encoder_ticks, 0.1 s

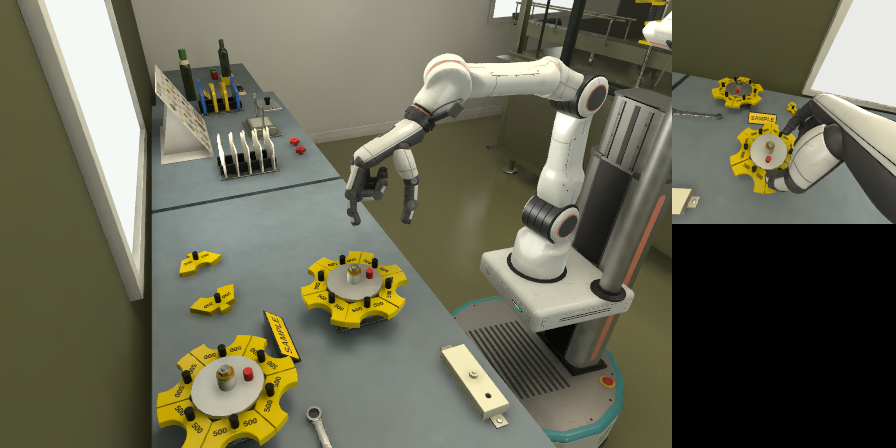R joints -13 -2 86 -18 64 14, 633 175 222, 8 33 -94, 98 -20 1, 53, tips 21 15 177, 22 117 178, 9 62 105, -14 57 94, -30 56 84. Torso joints 277. Camera 894 895 700, -19 -82 -55, -97 24 -3
1900,2020,3024,1847,2774,2209,53,21,15,177,22,117,178,9,62,105,-14,57,94,-30,56,84,277

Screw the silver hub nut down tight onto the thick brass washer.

1925,1977,3058,1906,2771,2186,53,22,16,176,22,117,178,9,62,105,-14,58,94,-30,55,84,277
